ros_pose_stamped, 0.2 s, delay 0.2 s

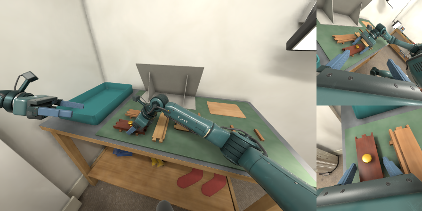R 509 149 34, 14 63 -76, 98 -22 0, 78. L 415 317 195, 27 -90 -35, -86 -39 33, 110. Base. Camera 119 4 408, 84 4 -53, 5 -100 0
right_pose: {position: {x: 0.5088, y: 0.1490, z: 0.0338}, orientation: {x: -0.732, y: -0.588, z: -0.269, w: 0.216}}
right_gripper: {position: 0.0780}
left_pose: {position: {x: 0.4148, y: 0.3171, z: 0.1947}, orientation: {x: 0.738, y: -0.363, z: 0.389, w: 0.416}}
left_gripper: {position: 0.1100}
base: {forward: 0.0000, left: 0.0000, turn_left: 0.000}

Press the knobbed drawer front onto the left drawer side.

right_pose: {position: {x: 0.5088, y: 0.1490, z: 0.0341}, orientation: {x: -0.732, y: -0.588, z: -0.269, w: 0.216}}
right_gripper: {position: 0.0450}
left_pose: {position: {x: 0.4147, y: 0.3171, z: 0.1948}, orientation: {x: 0.738, y: -0.363, z: 0.389, w: 0.416}}
base: {forward: -0.0001, left: 0.0000, turn_left: 0.000}
